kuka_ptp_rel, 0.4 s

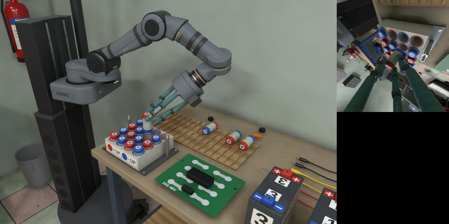R joints 16 -12 51 72 -67 127 20, 469 -163 134, -68 -32 -66, 59 29 -75, 38. Torso joints 751. Base. Camera 816 -867 563, -33 82 -46, 93 37 0

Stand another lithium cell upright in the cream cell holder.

PTP_REL {A1 0.39, A2 -0.57, A3 1.87, A4 0.91, A5 2.02, A6 -3.44, A7 3.52}
GRIP(27.8)
